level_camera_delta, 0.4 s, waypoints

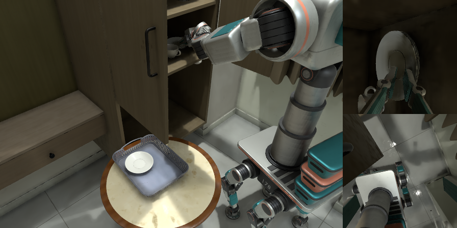R 632 478 1287, 0 100 0, 88 0 48, 144. L 65 702 1582, -40 57 72, 27 82 -50, 15. Camera 1588, 0 63 78, 100 0 0

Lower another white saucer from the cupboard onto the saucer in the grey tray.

R500500500500500500501 L504498495500500500501
